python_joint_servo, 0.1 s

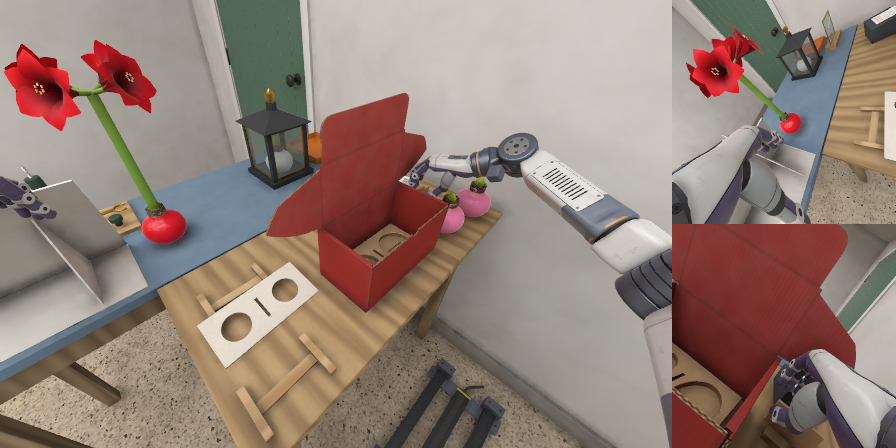R joints 74 48 -63 63 121 -57 -49, 700 -263 923, 16 39 -91, 59 70 40, 27, tips 15 26 125, 21 67 125, 4 68 125, -13 68 122, -27 70 109. L joints 14 86 26 121 88 -94 29, 412 412 1062, 0 0 -100, -100 0 0, 96, tips 15 12 123, 21 -106 124, 4 -106 125, -13 -107 122, -28 -104 102. Torso joints 576. Base. Head -4 40. Camera 135 -5 1298, 77 -5 -64, -6 -100 0
right.servo_j([1.285, 0.832, -1.092, 1.098, 2.105, -1.000, -0.847])
right.gripper.move(0.027)
right.move_thumb(0.015, 0.026, 0.125)
right.move_index(0.021, 0.067, 0.125)
right.move_middle(0.004, 0.068, 0.125)
right.move_ring(-0.013, 0.068, 0.122)
right.move_little(-0.027, 0.070, 0.109)
left.servo_j([0.247, 1.494, 0.448, 2.110, 1.535, -1.648, 0.506])
left.gripper.move(0.096)
left.move_thumb(0.015, 0.012, 0.123)
left.move_index(0.021, -0.106, 0.124)
left.move_middle(0.004, -0.106, 0.125)
left.move_ring(-0.013, -0.107, 0.122)
left.move_little(-0.028, -0.104, 0.102)
torso.move(0.576)
base.move(0.000, 0.000, 0.000)
head.move(-0.062, 0.697)

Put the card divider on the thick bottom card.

right.servo_j([1.288, 0.789, -1.085, 1.014, 2.105, -1.016, -0.888])
right.move_thumb(0.015, 0.026, 0.124)
right.move_index(0.021, 0.067, 0.126)
left.servo_j([0.246, 1.495, 0.446, 2.109, 1.535, -1.645, 0.505])
head.move(-0.061, 0.695)
